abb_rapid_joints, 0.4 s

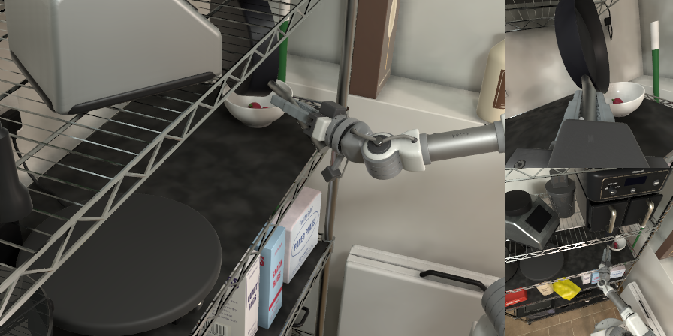R joints -32 -15 -19 122 -116 43 136, 518 -58 133, 91 -42 1, -39 -86 -32, 21. Torso joints 282. Camera 93 1087 801, 32 -76 -56, -92 -40 2
MoveAbsJ [-31.8,-15.1,-18.5,122.0,-116.0,43.4,135.8], vmax, fine, tool0;
g_MoveTo 20.6;
Set_torso [281.6];

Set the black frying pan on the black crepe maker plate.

MoveAbsJ [-32.8,-14.5,-10.7,118.8,-103.9,48.9,109.8], vmax, fine, tool0;
g_MoveTo 0.6;
